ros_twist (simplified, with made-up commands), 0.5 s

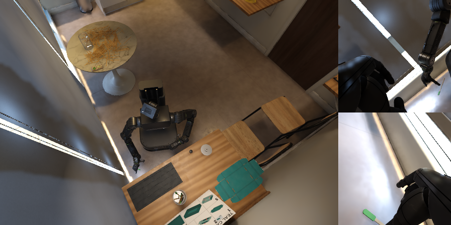R 406 -296 69, 3 1 -100, 91 -42 3, 61, tips 13 -11 103, 13 89 104, 5 37 63, -9 34 56, -18 33 50. L 272 104 344, 20 -53 -82, -30 77 -57, 15, tips 14 -20 91, 14 -59 91, 5 -37 62, -9 -34 56, -18 -32 50. Base. Camera 714 48 2205, -42 5 -91, 13 99 0

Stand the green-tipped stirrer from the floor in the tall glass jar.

right_twist: {linear: {x: -0.001, y: -0.001, z: -0.002}, angular: {x: -0.01, y: 0.01, z: 0.00}}
right_gripper: {position: 0.061}
right_thumb: {thumb_x: 0.000, thumb_y: 0.000, thumb_z: 0.000}
right_index: {index_x: 0.000, index_y: 0.000, index_z: 0.000}
right_middle: {middle_x: 0.000, middle_y: 0.000, middle_z: 0.000}
right_ring: {ring_x: 0.000, ring_y: 0.000, ring_z: 0.000}
right_little: {little_x: 0.000, little_y: 0.000, little_z: 0.000}
left_twist: {linear: {x: 0.000, y: 0.000, z: 0.000}, angular: {x: 0.00, y: 0.00, z: 0.00}}
left_gripper: {position: 0.015}
left_thumb: {thumb_x: 0.000, thumb_y: 0.000, thumb_z: 0.000}
left_index: {index_x: 0.000, index_y: 0.000, index_z: 0.000}
left_middle: {middle_x: 0.000, middle_y: 0.000, middle_z: 0.000}
left_ring: {ring_x: 0.000, ring_y: 0.000, ring_z: 0.000}
left_little: {little_x: 0.000, little_y: 0.000, little_z: 0.000}
cmd_vel: {linear: {x: 0.000, y: 0.000}, angular: {z: 0.000}}
